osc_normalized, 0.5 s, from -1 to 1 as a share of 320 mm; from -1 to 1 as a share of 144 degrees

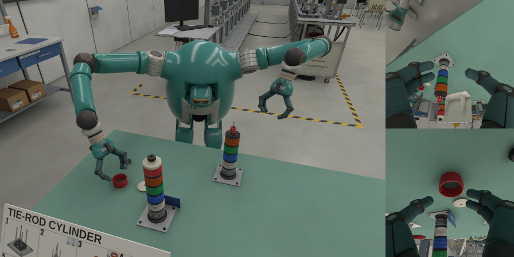R 572 -336 57, 21 37 -90, -87 49 0, 60, tips 0 -39 138, 12 38 138, -12 38 139. L 415 277 236, 22 -26 -94, 76 64 0, 55, tips 0 36 134, 12 -36 135, -12 -35 135. Base. Camera 1316 -42 746, -84 0 -54, 0 100 1

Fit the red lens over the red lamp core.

[-0.005, 0.014, -0.106, 0.000, 0.000, 0.000, 0.05, 0.000, 0.000, 0.000, 0.000, 0.000, 0.000, 0.000, 0.000, 0.000, 0.000, 0.000, 0.000, 0.000, 0.000, 0.000, 0.13, 0.000, 0.000, 0.000, 0.000, 0.000, 0.000, 0.000, 0.000, 0.000, 0.000, 0.000, 0.000]
